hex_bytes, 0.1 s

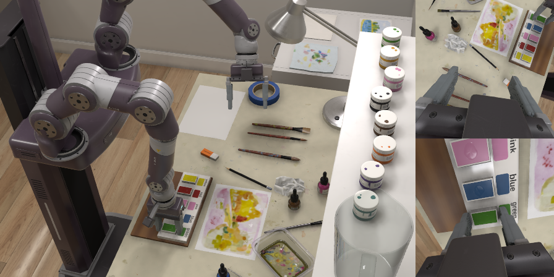R -215 1452 1084, 0 100 0, 96 0 -27, 52. L 33 1249 1377, -3 85 -53, -100 1 7, 94. Base. Camera 1484, -5 71 70, 100 7 0

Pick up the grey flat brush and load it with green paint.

7F78047BE800800800619800800800800800800000800800800
